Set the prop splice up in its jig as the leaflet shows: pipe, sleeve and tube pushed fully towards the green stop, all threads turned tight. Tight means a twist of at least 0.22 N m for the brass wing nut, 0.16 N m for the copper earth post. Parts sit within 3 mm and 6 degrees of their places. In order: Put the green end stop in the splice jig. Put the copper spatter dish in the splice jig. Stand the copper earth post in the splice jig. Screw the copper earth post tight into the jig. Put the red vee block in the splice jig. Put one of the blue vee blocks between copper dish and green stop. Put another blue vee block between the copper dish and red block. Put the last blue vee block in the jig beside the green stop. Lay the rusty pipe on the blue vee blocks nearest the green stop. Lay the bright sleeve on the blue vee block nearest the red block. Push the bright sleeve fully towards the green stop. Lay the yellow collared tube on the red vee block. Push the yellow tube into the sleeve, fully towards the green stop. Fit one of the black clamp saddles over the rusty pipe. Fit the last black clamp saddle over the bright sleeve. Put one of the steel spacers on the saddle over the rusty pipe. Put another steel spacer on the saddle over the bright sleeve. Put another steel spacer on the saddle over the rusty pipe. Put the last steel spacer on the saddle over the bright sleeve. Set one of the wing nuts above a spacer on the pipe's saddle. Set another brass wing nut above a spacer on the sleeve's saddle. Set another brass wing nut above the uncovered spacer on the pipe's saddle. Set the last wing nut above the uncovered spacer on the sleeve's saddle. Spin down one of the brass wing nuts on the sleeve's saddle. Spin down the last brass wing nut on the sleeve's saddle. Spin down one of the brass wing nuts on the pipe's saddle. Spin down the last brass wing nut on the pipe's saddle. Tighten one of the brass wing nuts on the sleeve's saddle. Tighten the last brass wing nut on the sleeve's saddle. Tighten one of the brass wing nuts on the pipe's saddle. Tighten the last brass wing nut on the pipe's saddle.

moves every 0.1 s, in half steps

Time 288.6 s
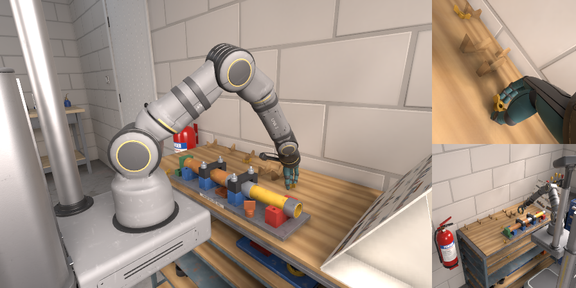C516 R565595441500600500560500580025t512521605i518559606m504559606e509495381

Rt500506500i500493500m500494500
Rt500505500i500494500m500494500
Rt500505500i500493500m500494500
Rt500502500i500493500m500494500
Rt500501499i500498499m500494499
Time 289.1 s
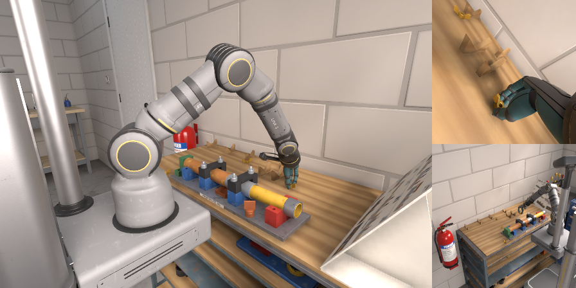C516 R566595441500600500560500580013t513525605i518552607m504551606e509495381

Rt500504499i500495498m500499499
Rt501511497i499493498m500499499
Rt502516495i499491497m500498498
Rt502518494i499489496m500496498
R502494500t502517495
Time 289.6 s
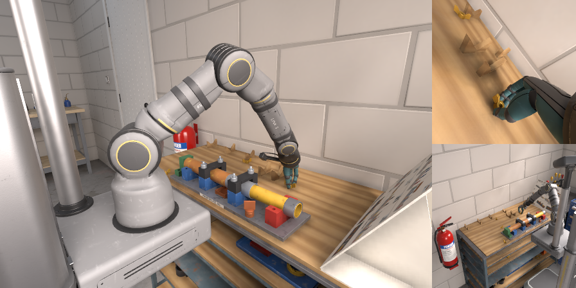C516 R565595441500600500560500580011t512527605i518551606m503549605e509495381

R502482500t502516495i499488496
R502470500
R500462500
R500468500
R500480500
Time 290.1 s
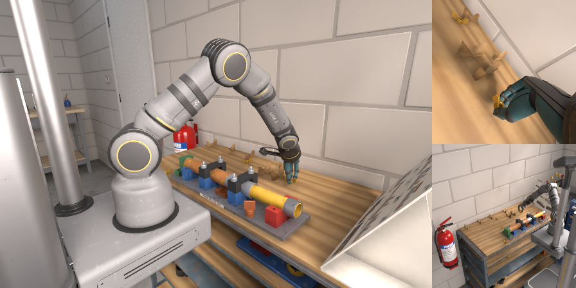C516 R566590441500600500560500580011t512527605i518551606m503549605e506491381

hold
hold
R500498500
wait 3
R494484500502504502500
R486466501502508502500
